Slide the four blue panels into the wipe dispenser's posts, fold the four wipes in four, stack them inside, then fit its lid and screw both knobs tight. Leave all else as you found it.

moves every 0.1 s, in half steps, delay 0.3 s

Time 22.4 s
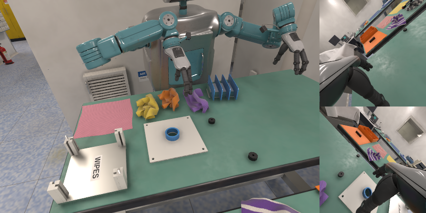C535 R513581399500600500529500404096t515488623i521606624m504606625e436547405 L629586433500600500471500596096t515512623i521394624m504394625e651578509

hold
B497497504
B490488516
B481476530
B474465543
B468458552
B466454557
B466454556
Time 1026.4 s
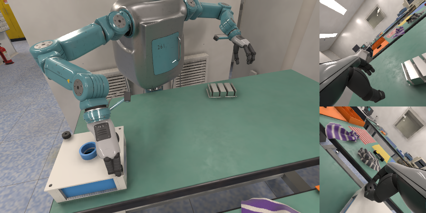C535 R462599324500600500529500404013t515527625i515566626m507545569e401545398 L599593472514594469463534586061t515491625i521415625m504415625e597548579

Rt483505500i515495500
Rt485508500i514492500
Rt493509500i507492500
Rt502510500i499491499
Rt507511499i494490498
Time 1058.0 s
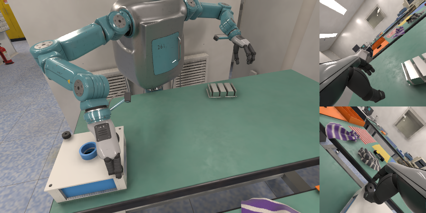C535 R462600325500600500529500404018t515524624i515571626m506543573e401545398 L599593472514594469463534586061t515491625i521415625m504415625e597548579

R498496499500476500500
R498496499500470500500
R498494499498466499500
R500494500499466497500
R500496500501466498500
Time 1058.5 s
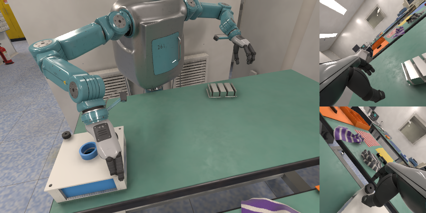C535 R462599325500600500541500409033t515514624i515580626m506543575e401544398 L599593472514594469463534586061t515491625i521415625m504415625e597548579

R501496498500466500500
R501496498500468500500
R500496500500472500500
R500498500500478500500
R500498500500484500500
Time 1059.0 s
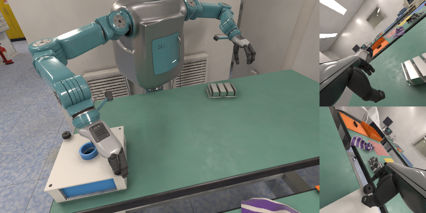C535 R462598324501600500567499426033t515513624i515580626m506543574e401544398 L599593472514594469463534586061t515491625i521415625m504415625e597548580

R500498500500492500500
hold
hold
hold
Rt500497501i501504501m500500504
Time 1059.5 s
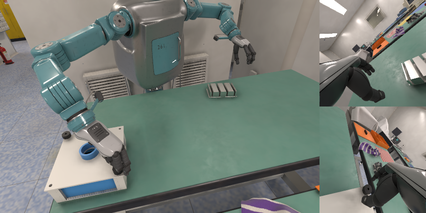C535 R462597324501600500579499439033t515513624i515580626m506543574e402546397 L599593472514594469463534586061t515491625i521415625m504415625e597548579

Rt500489501i503512501m499502520
Rt500481500i505520500m498523542
Rt500479498i506520498m500555545
Rt500484497i506513497m501554529
Rm502541509
Rm501519500
hold
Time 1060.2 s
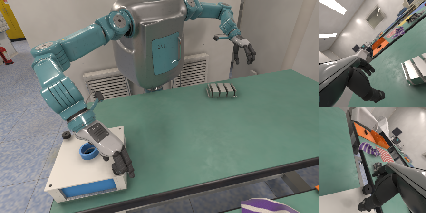C535 R462597324501600500579499439071t515496625i520600626m504563616e402546397 L599593472514594469463534586061t515491625i521415625m504415625e597548579

hold
Rt500511502i500498500m500495500
Rt500516502i500493500m500489500
R498500499t500517502i500492500m500488500
Rt500513501m500489500
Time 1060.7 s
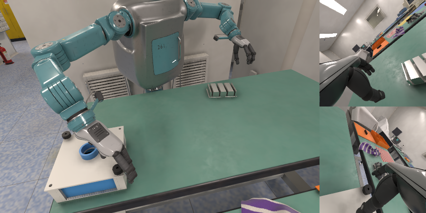C535 R462597324501600500579499439096t515488623i523601626m506606625e402546397 L599593472514594469463534586061t515491625i521415625m504415625e597548579

Rt500511500i501493499m500488500
Rt500511499i500492499m500488500
Rt500509499i500491499m500488499
Rt500503500i500489500m500495500
Rt500502500i500495500m500495500
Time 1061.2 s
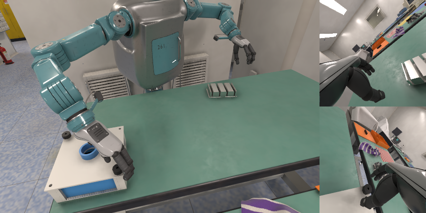C535 R462597324501600500579499439064t515510625i524589626m506588626e402546397 L599593472514594469463534586061t515491625i521415625m504415625e597548579

Rt500502500i500495500m500496500
Rt500501500i500499500m500499500
Rt500499500m500499500
Rt500501500i500499500m500499500
Rt501505500i500497500m500497500
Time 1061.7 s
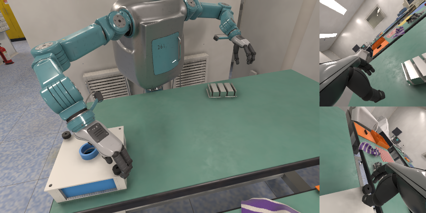C535 R462597324501600500579499439047t515516624i524578625m506578625e402546397 L599593472514594469463534586061t515491625i521415625m504415625e597548579

Rt500501500i500499500m501500500
R500502500i500499500m501500500
R500502500499498502500m500501500
hold
R500502500
R500502500502500501500
R500504500
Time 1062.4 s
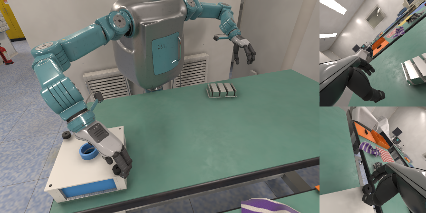C535 R462598324500600499580500439044t515517624i524576625m507576625e402546397 L599593472514594469463534586061t515491625i521415625m504415625e597548579

hold
R499502502
R499504502
R500504500
R500504500
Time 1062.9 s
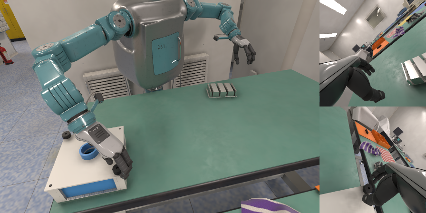C535 R462598324500600500580500440044t515517624i524576625m506577625e403546397 L599593472514594469463534586061t515491625i521415625m504415625e597548579

R500504500
R500504500
hold
R500502500
hold
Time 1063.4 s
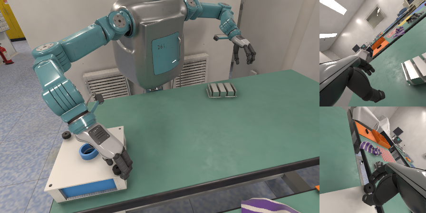C535 R461599324500600500580500440044t515517624i524576625m506577625e403547397 L599593472514594469463534586061t515491625i521415625m504415625e597548579

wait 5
Rt500505500i500495500m500496500
Rt500510500i500490500m500490500
Rt500512500i500488500m500488500
Rt500511500i500488500m500488500
Rt500506500i500494500m500495500
Rt500498500i500499500m500498500
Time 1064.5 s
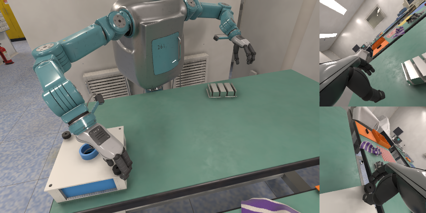C535 R461600324500600500580500440036t515521624i524572626m506573625e403547397 L599593472514594469463534586061t515491625i521415625m504415625e597548579

Rt501507498i499496499m500497499
Rt501516495i499493497m500494497
Rt502523492i498489496m499491495
Rt502522493
Rm499490496
Rt501519494i499490497m500491497
Rt501515496i499492498m500494498
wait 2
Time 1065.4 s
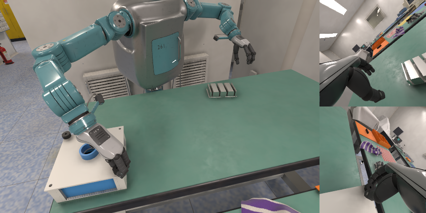C535 R461600325500600500580500439020t515528624i524563625m506563625e403547397 L599593472514594469463534586061t515491625i521415625m504415625e597548579

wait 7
R501500498500506500500
R501500498500512500500
R500500500500514500500t500517496m500493498
R500500500500514500500t501519494i499491497m500492497
R498500499500514500500t502521494i499490497m500491497
R498500499500514500500t502519494i499492497
R499500497499512502500t502515496i499493498m500493497
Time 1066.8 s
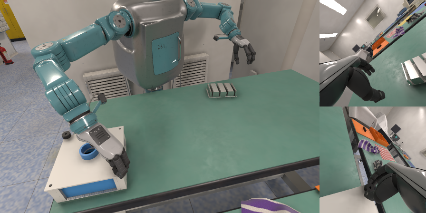C535 R462600325500600500575500434020t514527624i524562625m506563625e402546397 L599593472514594469463534586061t515491625i521415625m504415625e597548579

R501500498500514500500t503517495m500492497
R500500500500514500500t504520494i498492497m500491496
R498500499500514500500t504522493i498491497m499490496
R498500499500514500500t505522493
R498500499500514500500
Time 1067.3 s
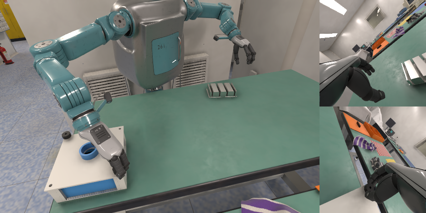C535 R462600324499600500567501426020t513528624i525561625m507564625e401544398 L599593472514594469463534586061t515491625i521415625m504415625e597548579

R499500497500514500500t506521494
R501500498500514500500
R500500500500514500500t507521494i497491497m500490496
R498500499500514500500
R499500497500510500500t509521494
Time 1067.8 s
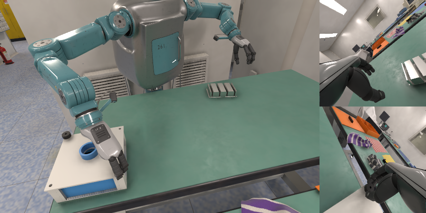C535 R461600324500600500557500418018t512528624i525561625m506563625e401544398 L599593472514594469463534586061t515491625i521415625m504415625e597548579

R499500497499506502500
R498500499500506500500
R498500499500506500500t510522493
R498500499500506500500
R498500499500506500500
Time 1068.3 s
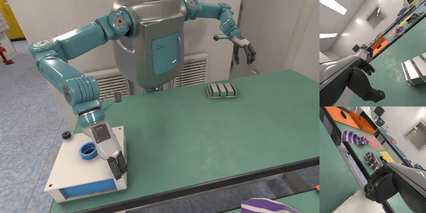C535 R462600324500600500549500413018t511528624i524561625m506563625e401544398 L599593472514594469463534586061t515491625i521415625m504415625e597548579

R498500499500506500500
R498500499500506500500
Rt510522493i498490497
R498500499500506500500
R500500500500500500500
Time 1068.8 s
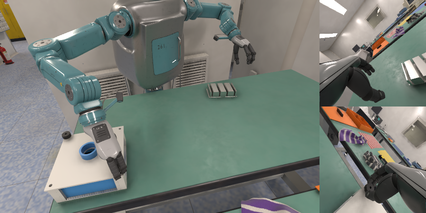C535 R462600324500600500545500411018t512528624i524561625m506563625e400544398 L599593472514594469463534586061t515491625i521415625m504415625e597548579

hold
hold
hold
Rt510522493i497490496
Rt510525491i497488495m499488494
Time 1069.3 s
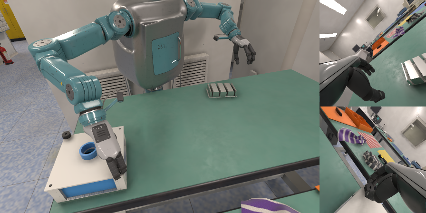C535 R461600324500600500544500410018t514528624i525561625m506563625e400543398 L599593472514594469463534586061t515491625i521415625m504415625e597548579

Rt510532487i496484494m499484493
Rt509533486m499484492
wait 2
Ri497484493
hold
R498500499500506500500
R498500499500510500500
R500500500500510500500
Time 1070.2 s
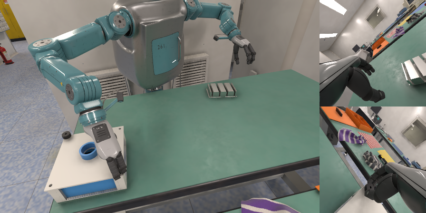C535 R462600325500600500545500410018t515529624i524561625m506563625e400543398 L599593472514594469463534586061t515491625i521415625m504415625e597548579

R500500500500510500500
R500500500500512500500
R498500499500512500500
R498500499500510500500
R498500499500510500500
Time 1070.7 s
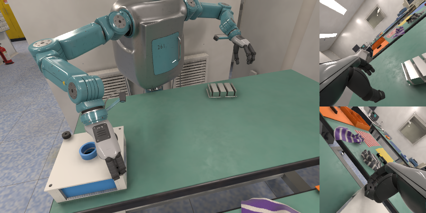C535 R462600325500600500538500408018t515529624i524561625m506563625e400544398 L599593472514594469463534586061t515491625i521415625m504415625e597548579

R500500500500512500500
R500500500500512500500
R498500499500508500500
R498500499500506500500
hold
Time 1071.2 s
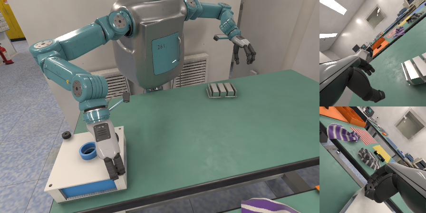C535 R462600325500600500530500404018t514529624i524561625m506563625e401544398 L599593472514594469463534586061t515491625i521415625m504415625e597548579

R500500500502504501500
R500500500502506501500
R498500499500506500500
R498500499500508500500
R498500499500510500500
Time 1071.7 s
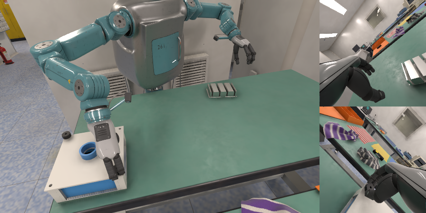C535 R462600325500600500526500404018t514529624i524561625m506563625e401545398 L599593472514594469463534586061t515491625i521415625m504415625e597548579

R498500499500510500500
R498500499500510500500
R498500499500508500500
R498500499500506500500
R498500499500506500500
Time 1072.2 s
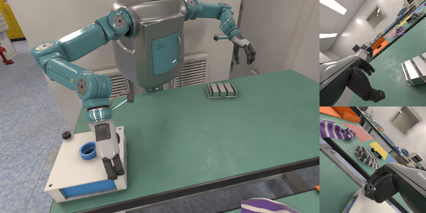C535 R462600325500600500520500402018t514529624i524561625m506563625e402546397 L599593472514594469463534586061t515491625i521415625m504415625e597548580

R498500499500506500500
R498500499500506500500t511533486m499483492
hold
R498500499500504500500
R498500499500506500500
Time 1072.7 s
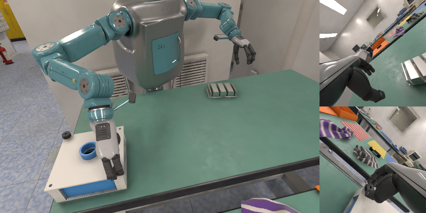C535 R462600325500600500516500401018t514529624i524561625m506563625e402547397 L599593472514594469463534586061t515491625i521415625m504415625e597548579

hold
R498500499500506500500
hold
R498500499500506500500
R498500499500508500500
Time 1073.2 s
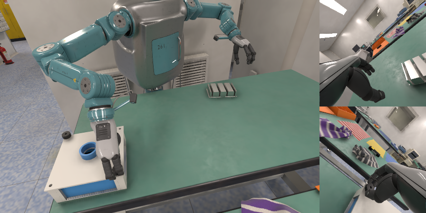C535 R462600325500600500513500401017t514529624i524561625m505563625e403547397 L599593472514594469463534586061t515491625i521415625m504415625e597548579

R498500499500510500500
R498500499500508500500
R498500499500506500500
R498500499500506500500
R498500499500506500500
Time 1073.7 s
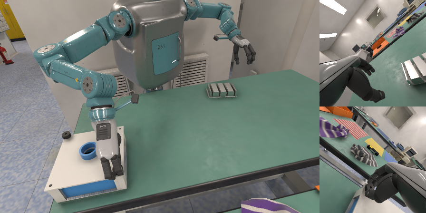C535 R462600325500600500508500400017t514529624i524561625m505563625e403548397 L599593472514594469463534586061t515491625i521415625m504415625e597548579

hold
R498500499500506500500
hold
R500500500500498500500
hold
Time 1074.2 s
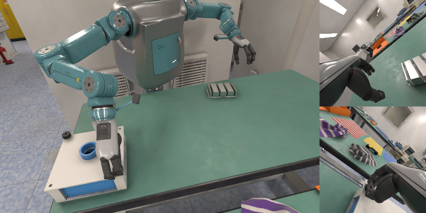C535 R462600325501600500505500400017t514529624i524561625m505563625e404548397 L599593472514594469463534586061t515491625i521415625m504415625e597548579

hold
Rt512533486i496483494
hold
R498500499500504500500
R498500499500506500500
R498500499500508500500
R498500499500508500500
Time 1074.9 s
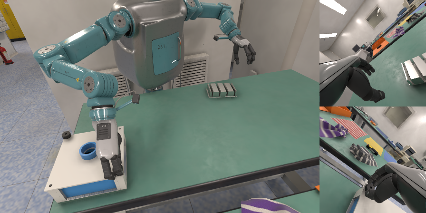C535 R462600325501600500507500400018t514529624i523561625m504563625e404548397 L599593472514594469463534586061t515491625i521415625m504415625e597548579

hold
R498500499500506500500
hold
R497500501500506500500
hold
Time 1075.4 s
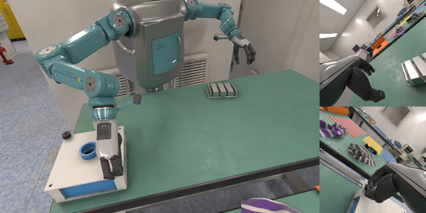C535 R462600325501600500503500400018t514529624i523561625m504563625e404549396 L599593472514594469463534586061t515491625i521415625m504415625e597548579

hold
R498500499502506501500
hold
R497500501500506500500
hold
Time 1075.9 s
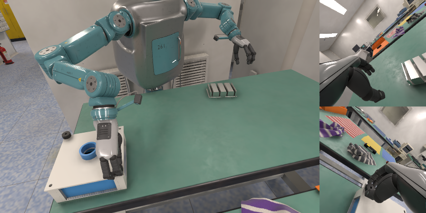C535 R462600325501600500501500400018t514529624i523561625m504563625e404549396 L599593472514594469463534586061t515491625i521415625m504415625e597548579

R497500501500506500500
R498500499500508500500
R498500499500510500500
hold
R497500501502506501500
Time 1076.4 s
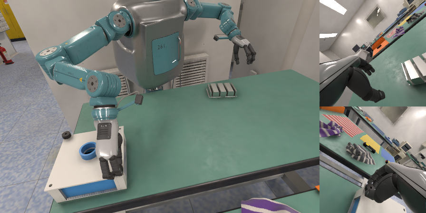C535 R462600324501600500497500400018t514529624i523561625m504563625e405550396 L599593472514594469463534586061t515491625i521415625m504415625e597548579

R497500501502506501500
R497500501499506502500
R499500502499506502500
R497500501500506500500
Rt511532486i498483493m501483491
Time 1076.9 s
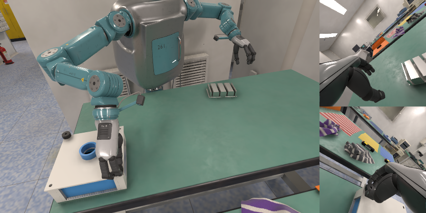C535 R462600324501600500493500400018t514529624i523561625m504563625e406551396 L599593472514594469463534586061t515491625i521415625m504415625e597548579

R497500501500506500500
R500500500500500500500
hold
hold
hold
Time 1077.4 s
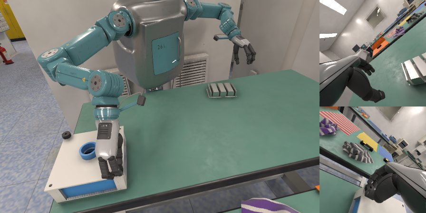C535 R462600324501600500491500400018t514529624i524561625m506563625e406551396 L599593472514594469463534586061t515491625i521415625m504415625e597548579

hold
R500500500500504500500
R502500501500506500500
R502500501500506500500
R500500500500506500500
R500500500500508500500
R500500500500508500500i496483492
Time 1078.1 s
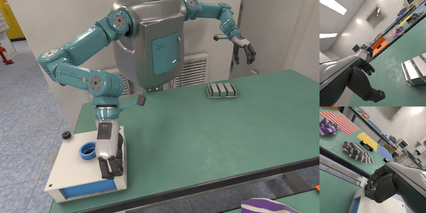C535 R462600324501600500490500400018t514529624i524560625m506563625e406551396 L599593472514594469463534586061t515491625i521415625m504415625e597548579

R500500500500508500500
R500500500500508500500
R500500500500508500500
R500500500500508500500
R500500500500508500500
